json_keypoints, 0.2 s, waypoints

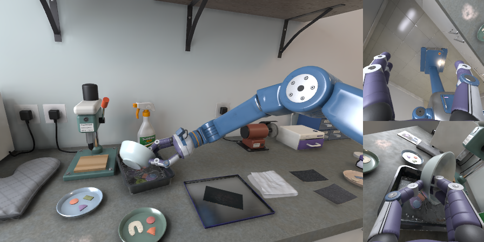R 735 -309 82, 57 74 -36, 80 -39 46, 0, tips 0 -7 144, 12 11 146, -12 8 145. L 548 225 310, 0 0 -100, 0 -100 0, 126, tips 0 75 145, 12 -74 147, -12 -74 147. Camera 364 84 380, 53 -80 -29, -82 -56 5
{"right": {"points": [666.8, -398.0, 124.8, 726.9, -304.9, 77.6, 742.9, -312.7, 86.7], "thumb": [0.0, -6.8, 143.6], "index": [11.5, 10.9, 146.2], "middle": [-11.5, 8.0, 145.0]}, "left": {"points": [548.1, 224.8, 429.9, 547.8, 151.8, 309.9, 547.8, 297.9, 309.9], "thumb": [0.0, 75.2, 145.4], "index": [11.5, -74.1, 146.5], "middle": [-11.5, -74.1, 146.5]}}

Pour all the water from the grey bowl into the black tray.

{"right": {"points": [665.8, -400.0, 119.8, 727.6, -304.9, 79.5, 743.5, -314.0, 87.5], "thumb": [0.0, 20.9, 125.7], "index": [11.5, -12.5, 133.9], "middle": [-11.5, -12.6, 134.5]}, "left": {"points": [547.6, 224.9, 430.2, 547.4, 151.9, 310.2, 547.4, 298.0, 310.2]}}
